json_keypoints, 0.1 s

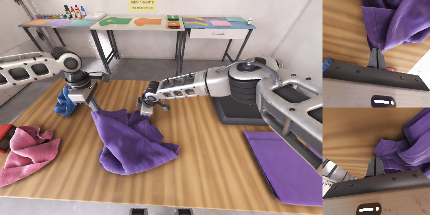R 525 98 40, 30 35 -89, -95 5 -31, 2. L 456 276 142, 0 0 -100, -100 -3 0, 2. Base. Head 0 48. Camera 119 0 519, 67 0 -74, 0 -100 0
{"right": {"points": [489.2, 56.1, 146.5, 535.9, 97.2, 43.3, 515.1, 98.2, 36.6]}, "left": {"points": [456.3, 276.0, 262.0, 445.0, 276.0, 142.0, 467.0, 276.6, 142.0]}, "base": [0.0, 0.0, 0.000], "head": [0.001, 0.839]}

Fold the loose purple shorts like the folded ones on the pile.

{"right": {"points": [490.8, 52.5, 144.8, 539.1, 94.0, 42.4, 517.7, 95.3, 35.3]}, "left": {"points": [458.6, 276.1, 261.4, 447.7, 276.0, 141.4, 469.1, 276.7, 141.4]}, "base": [-0.1, 0.0, 0.000]}
